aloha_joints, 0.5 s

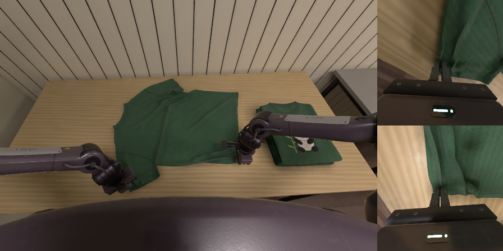R joints 72 48 -115 99 -53 -18 -133, 386 -230 15, 0 0 -100, 100 0 0, 3. L joints 69 64 -124 118 -43 -30 -13, 266 264 14, 0 0 -100, 56 -83 0, 6. Torso joints 838. Base. Head 0 58. Camera 123 1 735, 53 0 -85, 0 -100 0
[1.212, 1.121, -2.166, 2.052, -0.755, -0.527, -0.225, 0.06, 1.252, 0.842, -2.002, 1.729, -0.929, -0.312, -2.314, 0.03, 0.838, 0.000, 0.000, 0.000, -0.003, 1.012]

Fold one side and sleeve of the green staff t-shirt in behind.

[1.211, 1.100, -2.157, 2.044, -0.766, -0.525, -0.206, 0.01, 1.248, 0.840, -2.004, 1.723, -0.925, -0.312, -2.317, 0.00, 0.838, 0.000, 0.000, 0.000, -0.005, 1.011]
